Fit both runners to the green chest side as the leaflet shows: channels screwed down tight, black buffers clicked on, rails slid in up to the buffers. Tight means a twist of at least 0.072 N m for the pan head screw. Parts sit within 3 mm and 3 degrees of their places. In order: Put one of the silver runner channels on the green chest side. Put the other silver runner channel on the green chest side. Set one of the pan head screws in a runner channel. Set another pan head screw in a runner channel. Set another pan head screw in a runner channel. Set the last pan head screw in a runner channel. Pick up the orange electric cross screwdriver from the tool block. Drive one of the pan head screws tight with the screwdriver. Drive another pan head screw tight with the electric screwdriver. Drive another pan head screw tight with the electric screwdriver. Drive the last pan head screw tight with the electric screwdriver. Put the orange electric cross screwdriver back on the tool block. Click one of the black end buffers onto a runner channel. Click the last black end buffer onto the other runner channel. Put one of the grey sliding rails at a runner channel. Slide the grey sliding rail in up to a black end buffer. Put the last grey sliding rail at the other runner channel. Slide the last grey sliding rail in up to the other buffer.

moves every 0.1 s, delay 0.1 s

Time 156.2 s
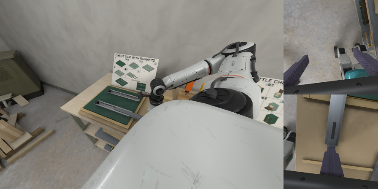C541 R515629335500600500538500592000e584532339 L414555213500600500553500585128e406514143 E442541

R467500514
R466500514500500500500
R465500514
R465500515
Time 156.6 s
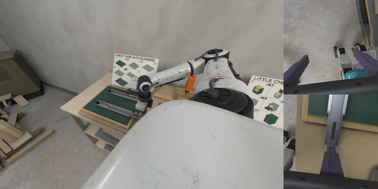C541 R500629342501600500538500592000e572541347 L414555213500600500553500585128e406514143 E442541

R468500513
R472499511
R479500509
R485500507
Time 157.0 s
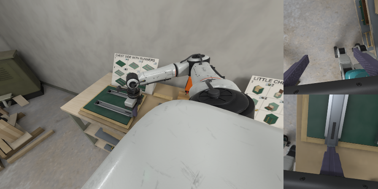C541 R488629347501600500538500592000e561546351 L414555213500600500553500585128e406514143 E442541

R490500504
R492500503
R494500503
R495500503
